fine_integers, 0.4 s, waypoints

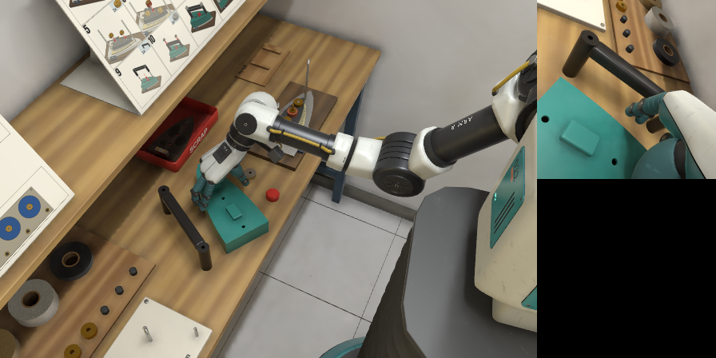R 540 -213 72, 0 0 -100, 66 76 0, 96, tips 15 -12 123, 24 106 124, 6 106 125, -10 40 66, -21 39 60. Base. Camera 248 432 1035, 17 -59 -79, -96 -29 1
53977,-21316,7167,-10991,-29427,13,9600,1469,-1249,12289,2376,10615,12416,576,10639,12524,-955,3983,6621,-2102,3923,5955,0,0,0

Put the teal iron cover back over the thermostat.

54004,-21396,4081,-11020,-29414,11,9600,1482,-1181,12344,2381,10614,12430,572,10657,12522,-961,4066,6605,-2081,3923,5961,0,1,0
